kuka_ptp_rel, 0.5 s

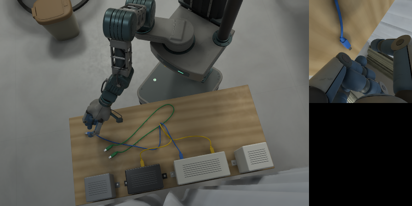R joints 66 -89 39 123 28 -25 65, 624 -100 72, 75 -15 -64, 46 -59 67, 0, tips 0 22 127, 38 0 158, 0 -18 95, 3 0 148. Torso joints 563. Base. Camera 632 345 1211, -23 -23 -95, -59 81 -5

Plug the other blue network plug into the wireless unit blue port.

PTP_REL {A1 0.24, A2 1.57, A3 4.16, A4 -1.76, A5 -0.71, A6 -2.95, A7 1.80}
GRIP(0.3)
